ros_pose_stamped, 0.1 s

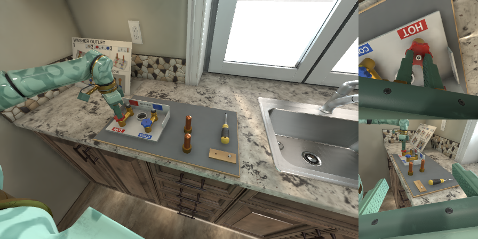R 340 -293 266, 30 95 -7, 91 -27 31, 110. L 442 437 91, 0 0 -100, 48 88 0, 18. Base. Camera 140 31 472, 67 27 -69, 38 -93 0
right_pose: {position: {x: 0.3398, y: -0.2933, z: 0.2658}, orientation: {x: -0.515, y: -0.519, z: -0.606, w: 0.312}}
right_gripper: {position: 0.1100}
left_pose: {position: {x: 0.4417, y: 0.4366, z: 0.0906}, orientation: {x: 0.245, y: 0.970, z: 0.002, w: 0.000}}
left_gripper: {position: 0.0180}
base: {forward: 0.0000, left: 0.0000, turn_left: 0.000}

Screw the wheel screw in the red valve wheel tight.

right_pose: {position: {x: 0.3399, y: -0.2935, z: 0.2658}, orientation: {x: -0.515, y: -0.519, z: -0.606, w: 0.312}}
left_pose: {position: {x: 0.4418, y: 0.4371, z: 0.0906}, orientation: {x: 0.299, y: 0.954, z: 0.002, w: 0.001}}
